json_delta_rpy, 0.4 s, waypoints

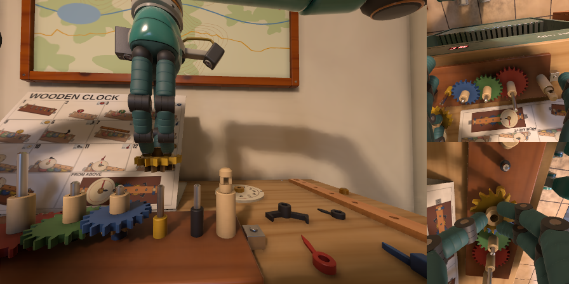R 378 50 125, 0 0 -100, -98 -18 0, 9, tips 0 -20 145, 12 7 146, -12 5 146. L 276 183 166, 0 1 -100, 19 98 1, 126, tips 0 75 145, 12 -73 147, -12 -74 147. Base. Camera 198 -6 122, 100 -6 2, -6 -100 0

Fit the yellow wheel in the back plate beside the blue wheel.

{"right": {"position": {"x": -4.6, "y": -1.9, "z": -7.9}, "rotation": {"roll": -0.3, "pitch": 1.5, "yaw": 0.1}, "grip": 0.00, "thumb": {"thumb_x": 0.0, "thumb_y": 9.4, "thumb_z": -3.3}, "index": {"index_x": 0.0, "index_y": -7.3, "index_z": -3.2}, "middle": {"middle_x": 0.0, "middle_y": -7.1, "middle_z": -3.1}}, "left": {"position": {"x": -0.3, "y": 0.8, "z": 0.0}, "thumb": {"thumb_x": 0.0, "thumb_y": -0.1, "thumb_z": 0.1}, "index": {"index_x": 0.0, "index_y": -0.4, "index_z": -0.2}, "middle": {"middle_x": 0.0, "middle_y": -0.4, "middle_z": -0.2}}}
